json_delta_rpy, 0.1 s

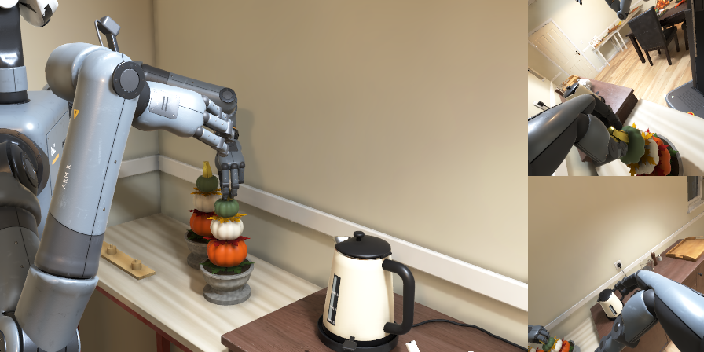R 360 -201 622, 12 84 -53, 97 -20 -10, 96, tips 17 -13 122, 29 106 123, 6 107 125, -18 107 121. L 461 435 301, -1 -1 -100, -19 98 -1, 20, tips 18 -28 123, 25 -65 125, 6 -63 124, -14 -43 56. Base. Camera 355 -1151 833, 12 95 -29, 99 -12 1

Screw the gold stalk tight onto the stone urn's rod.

{"left": {"rotation": {"roll": 0.3, "pitch": 0.1, "yaw": 0.3}, "grip": 0.05, "thumb": {"thumb_x": -0.4, "thumb_y": 1.1, "thumb_z": 0.6}}}
